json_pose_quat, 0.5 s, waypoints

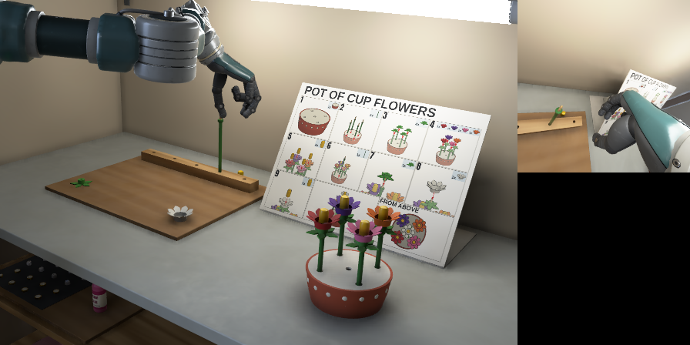R 555 -474 206, 1 0 -100, 59 -81 1, 34, tips 15 22 124, 23 71 126, 6 71 126, -10 40 66, -22 39 59. Base. Camera -699 -898 543, 90 26 -34, 29 -96 3
{"arm": {"position": [0.555, -0.474, 0.206], "rotation": [0.004, 0.950, 0.311, 0.005], "gripper": 0.034, "thumb": [0.015, 0.022, 0.124], "index": [0.023, 0.071, 0.126], "middle": [0.006, 0.071, 0.126], "ring": [-0.010, 0.040, 0.066], "little": [-0.022, 0.039, 0.059]}, "base": [0.000, 0.000, 0.000]}

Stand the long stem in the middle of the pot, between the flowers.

{"arm": {"position": [0.597, -0.438, 0.182], "rotation": [0.000, 0.940, 0.342, -0.002], "index": [0.024, 0.071, 0.126], "middle": [0.006, 0.071, 0.125], "ring": [-0.010, 0.040, 0.067], "little": [-0.021, 0.039, 0.059]}, "base": [0.000, -0.001, 0.000]}
